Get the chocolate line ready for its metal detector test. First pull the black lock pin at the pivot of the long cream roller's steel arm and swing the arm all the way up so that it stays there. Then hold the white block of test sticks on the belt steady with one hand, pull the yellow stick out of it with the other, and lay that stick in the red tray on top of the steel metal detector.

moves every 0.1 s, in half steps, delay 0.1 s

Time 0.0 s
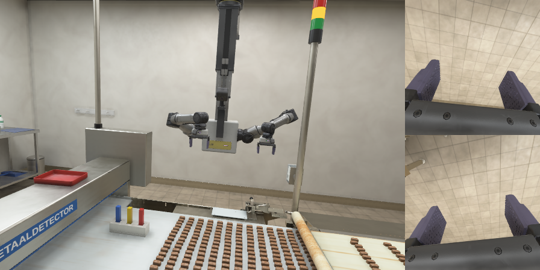C510 R500571587500600500401500513094e451538651 L618585631500600500401500513094e676520685

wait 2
L503500499
L507500500499498502500
L513502501498494503500
L518502502495492504500e513510520
L521502501495492504500e516510524
L523504501494490506500e519514526
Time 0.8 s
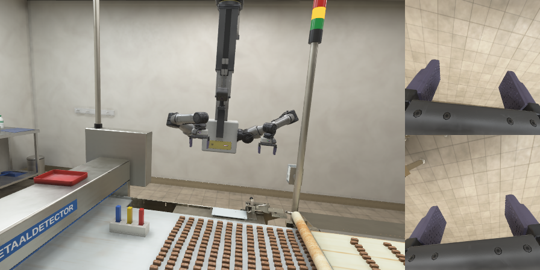C510 R500571587500600500401500513094e451538651 L621586631498600498401498510094e678522688

L527506503495488508500e524524529
L528508504495486508500e526528533
L528512504494486510500e526534533
L526516504492488512500e528540534
L521518504493488515500e530546535
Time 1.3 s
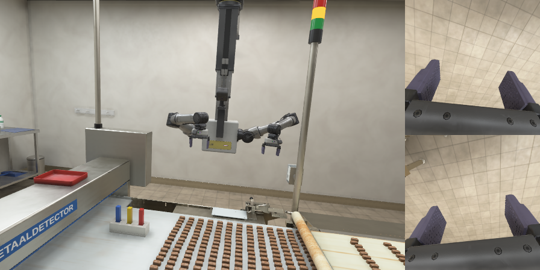C510 R500572587500600500401500513094e451538651 L627588631491599493400491500094e684528696

L518522502493488515500
L512524500493488515500
L503528499494490517500e525562521
L494530498494492520500e524570515
L484532495494494520500e520574506
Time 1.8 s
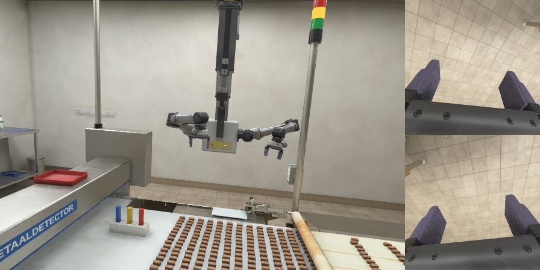C510 R500571587500600500401500513094e451538651 L631593632481597485403479491094e691542703

L475530491493498519500e515572498
L466530490493500519500e509576486
L455528488493502519500e506572480
L446524487495504518500e502566468
L439520487495508516500
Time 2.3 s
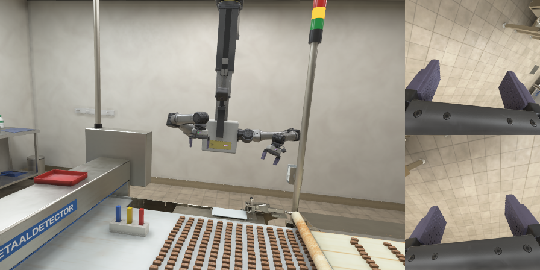C510 R500572587500600500401500513094e451538651 L624601630462590479409460491094e695561701

Re500500500 L432516488493510515500e491556454
L427514489493512515500e487548449
L422506488491514514500e483538444
L420504492494516510500e481534441
L421500495493516507500e478524438
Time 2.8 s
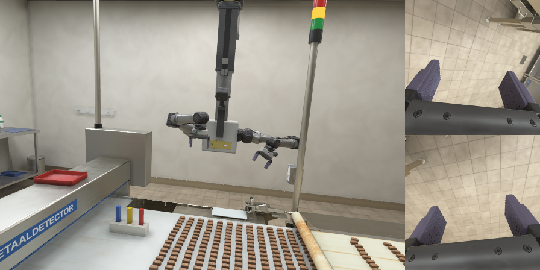C510 R500571587500600500401500513094e451538651 L606605627449583478415448501094e692575689

L424496497492516505500e476514440
L429494500492516505500e474502443
L432494502492516502500e473494442
L437494505493516500500e472490444
L442494506493516500500e471490448
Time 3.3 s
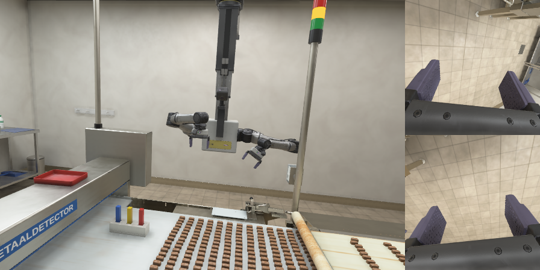C510 R500571587500600500401500514094e451538651 L587604626442579481418445517094e685578674

L449494506494514498500e474486455
L455494507492514497500e474480460
L462496507492512497500e476480466
L469496508493510496500e479482470
L474496507495508497500e484480476
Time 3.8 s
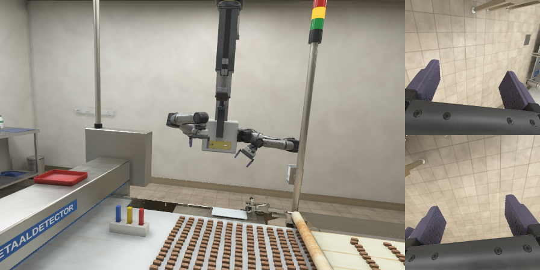C510 R500571587500600500401500513094e451538651 L574603628442579483420448531094e678574662

L480498506497506498500e487484483
L486498503497506498500e490488486
L489498502
L493500500498502499500
hold
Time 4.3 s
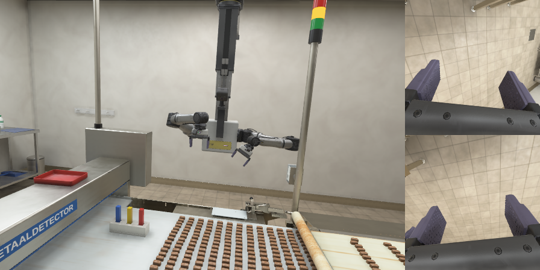C510 R500571587500600500401500513094e451538651 L569602629442580483421451537094e675570657

hold
hold
R503510495499504497471 L490506501497500501460
R508524488499510494500 L476512501495502504460
R511546479498518489500 L452522501491504506460
R517562470495524485500 L433530498485506509500
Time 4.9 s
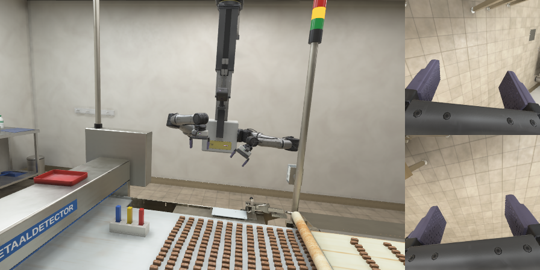C510 R500574586502600500401502517093e452540651 L567604629442579482422451539094e673571655

R520580461496532481500 L416538499481508512500
R523590456493536477500 L404542498479508515460e431544444
R524596454493538477500 L400546498477508514500
R526594452493540477500 L397546498477510514500
R524596451492540476500 L397546501477510514500
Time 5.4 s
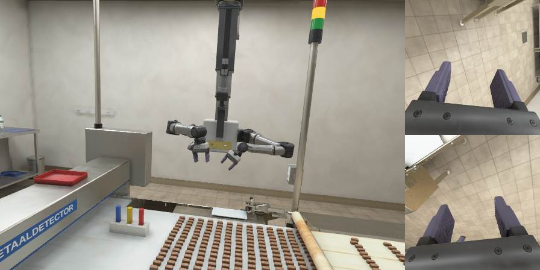C510 R506594576518598493412519543065e452553647 L545613628433570474430451552059e658581642

R526594452492538476500 L401546499477508514500
R522586457492534479500 L410542500479508515500
R521572463495530482500 L422536500483506513500e435560490
R514550474496522488500 L444524498487504509500
R510532480496514491500 L463516498492504505500
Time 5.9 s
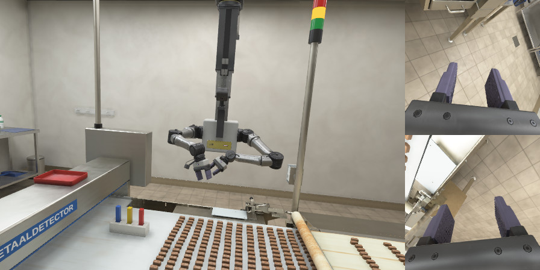C510 R511617565532593480435537566065e456569644 L521624629423556468440454565046e638599636

R504516490 L484508499496502502500
hold
R500500500
L501500498
hold
hold
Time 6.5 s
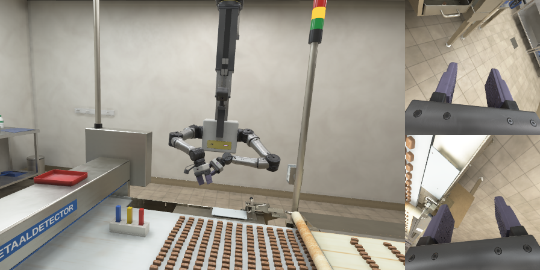C510 R513621562534591476441541569065e457572644 L516626628421553467442455568046e634603635

B502500503
B508500511
B517500523
B528499536
B537498548
